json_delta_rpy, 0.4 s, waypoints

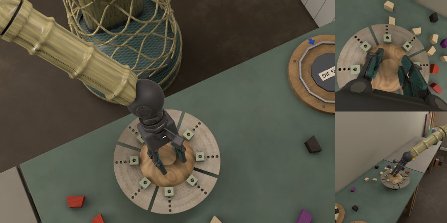R 801 -140 162, 45 5 -89, 11 -99 0, 47. Camera 1025 -251 1290, -29 14 -95, 42 91 0

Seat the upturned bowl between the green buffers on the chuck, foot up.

{"arm": {"position": {"x": -0.5, "y": -0.8, "z": 0.0}, "rotation": {"roll": 0.0, "pitch": 0.0, "yaw": -0.1}, "grip": 0.81}}
